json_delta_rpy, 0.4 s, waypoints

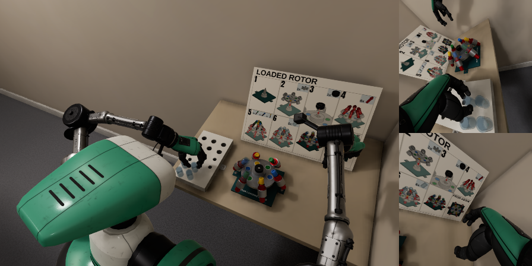R 647 -353 147, 0 -1 -100, 98 -19 0, 59, tips 15 10 124, 24 83 126, 6 84 125, -10 40 66, -21 39 59. L 443 45 39, 0 0 -100, -64 77 0, 19, tips 15 -29 125, 23 -63 126, 6 -64 125, -9 -40 66, -21 -40 60. Base. Camera 85 -391 806, 47 49 -73, 62 -78 -12

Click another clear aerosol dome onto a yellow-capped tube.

{"right": {"position": {"x": 0.2, "y": -0.2, "z": -0.4}, "thumb": {"thumb_x": 0.1, "thumb_y": 0.1, "thumb_z": 0.0}, "index": {"index_x": 0.0, "index_y": -0.2, "index_z": 0.0}, "middle": {"middle_x": 0.0, "middle_y": -0.1, "middle_z": 0.3}, "ring": {"ring_x": 0.0, "ring_y": 0.0, "ring_z": 0.1}, "little": {"little_x": 0.2, "little_y": 0.0, "little_z": 0.0}}, "left": {"position": {"x": 0.1, "y": -0.1, "z": 6.6}, "rotation": {"roll": 0.0, "pitch": 0.5, "yaw": 0.5}, "grip": 0.03, "thumb": {"thumb_x": 1.9, "thumb_y": -15.1, "thumb_z": -4.1}, "index": {"index_x": -0.9, "index_y": 7.2, "index_z": -2.1}, "middle": {"middle_x": -0.5, "middle_y": 5.8, "middle_z": -2.1}, "ring": {"ring_x": 0.0, "ring_y": 0.0, "ring_z": -3.0}, "little": {"little_x": 0.0, "little_y": 0.0, "little_z": -3.0}}}
